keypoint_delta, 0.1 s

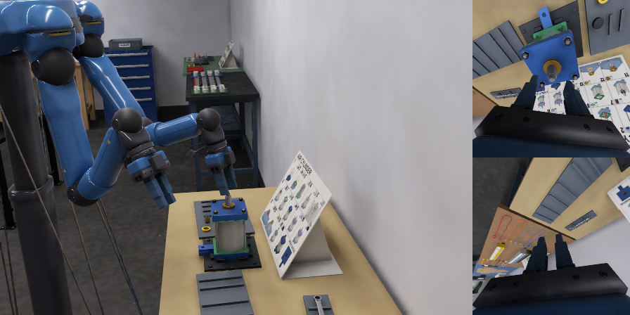R -195 511 1177, 41 86 -31, 59 1 81, 19. L -46 606 1485, 24 97 -11, 42 0 91, 49. Base. Camera 843, -1 32 95, 100 3 0

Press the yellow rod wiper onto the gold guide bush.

R500500500 L500490500500501500500501500 B500500500
